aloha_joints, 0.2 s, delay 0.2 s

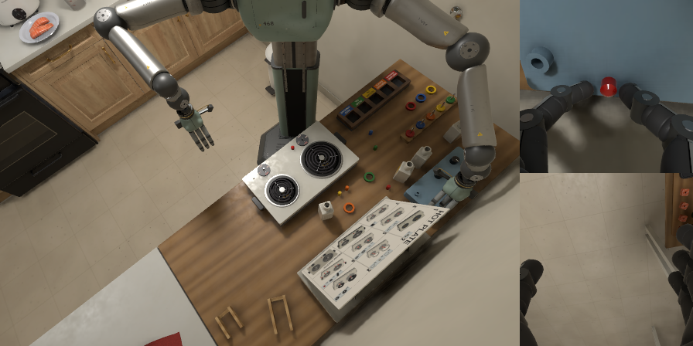R joints 94 71 -111 125 -75 -9 104, 388 -342 183, 0 0 -100, 78 62 0, 115, tips 0 -67 145, 23 66 147, 0 66 147, -23 66 147. L joints 79 57 -120 51 -47 14 50, 546 620 59, 11 6 -99, -71 70 -4, 22, tips 0 20 145, 23 -97 132, 0 -19 146, -23 -104 127. Torso joints 916. Base. Camera 964 122 1204, -38 -17 -91, -13 98 -13
[1.373, 0.987, -2.097, 0.896, -0.819, 0.248, 0.869, 0.17, 0.000, 0.020, 0.145, 0.023, -0.097, 0.132, 0.000, -0.019, 0.146, -0.023, -0.104, 0.127, 1.638, 1.233, -1.931, 2.181, -1.309, -0.152, 1.821, 0.91, 0.000, -0.067, 0.145, 0.023, 0.066, 0.147, 0.000, 0.066, 0.147, -0.023, 0.066, 0.147, 0.916, 0.000, 0.000, 0.000]

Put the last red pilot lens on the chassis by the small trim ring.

[1.370, 0.987, -2.096, 0.896, -0.815, 0.249, 0.869, 0.10, 0.000, 0.015, 0.145, 0.023, -0.102, 0.129, 0.000, -0.015, 0.146, -0.023, -0.102, 0.129, 1.638, 1.232, -1.931, 2.179, -1.309, -0.152, 1.821, 0.91, 0.000, -0.067, 0.145, 0.023, 0.065, 0.147, 0.000, 0.066, 0.147, -0.023, 0.065, 0.147, 0.916, 0.000, 0.000, -0.001]
